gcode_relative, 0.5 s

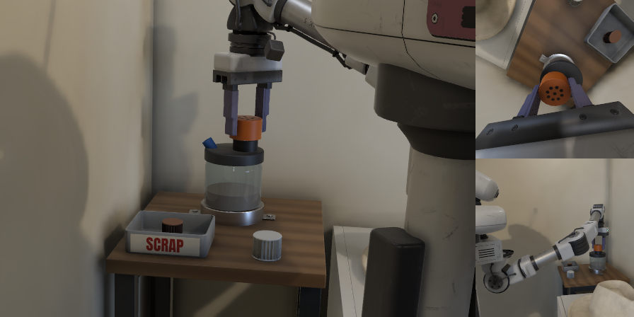R 838 26 1008, 0 0 -100, -35 94 0, 53. Base. Camera -268 428 1221, 92 -32 -22, -32 -95 4

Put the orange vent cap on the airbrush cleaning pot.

G91 G1 X0.1 Y0.4 Z-5.8 A0.0 B0.1 C-12.5 S42.8
